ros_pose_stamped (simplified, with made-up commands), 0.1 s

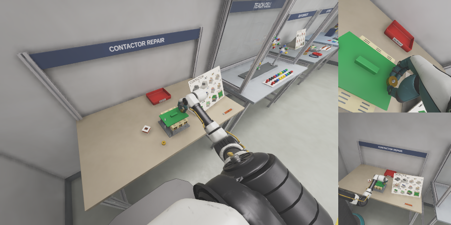R 515 -444 115, -1 -1 -100, 100 3 -1, 19, tips 16 31 123, 23 66 125, 6 65 124, -10 41 57, -22 41 51. Base. Head -32 46. Camera 60 -49 709, 59 -36 -72, -52 -85 0
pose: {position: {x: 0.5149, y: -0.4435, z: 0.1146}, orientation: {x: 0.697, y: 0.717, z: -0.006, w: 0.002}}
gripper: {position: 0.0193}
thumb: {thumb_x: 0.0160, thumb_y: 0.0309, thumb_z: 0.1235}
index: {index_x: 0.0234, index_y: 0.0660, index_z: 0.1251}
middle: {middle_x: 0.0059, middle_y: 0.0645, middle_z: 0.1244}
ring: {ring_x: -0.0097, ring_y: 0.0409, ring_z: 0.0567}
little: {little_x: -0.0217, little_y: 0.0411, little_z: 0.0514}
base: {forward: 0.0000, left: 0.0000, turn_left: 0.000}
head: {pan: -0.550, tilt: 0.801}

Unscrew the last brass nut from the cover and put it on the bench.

pose: {position: {x: 0.5150, y: -0.4440, z: 0.1146}, orientation: {x: 0.529, y: 0.849, z: -0.002, w: -0.003}}
gripper: {position: 0.0048}
thumb: {thumb_x: 0.0166, thumb_y: 0.0511, thumb_z: 0.1162}
index: {index_x: 0.0224, index_y: 0.0540, index_z: 0.1211}
middle: {middle_x: 0.0059, middle_y: 0.0553, middle_z: 0.1208}
ring: {ring_x: -0.0097, ring_y: 0.0429, ring_z: 0.0557}
little: {little_x: -0.0214, little_y: 0.0412, little_z: 0.0512}
base: {forward: 0.0000, left: 0.0002, turn_left: 0.000}
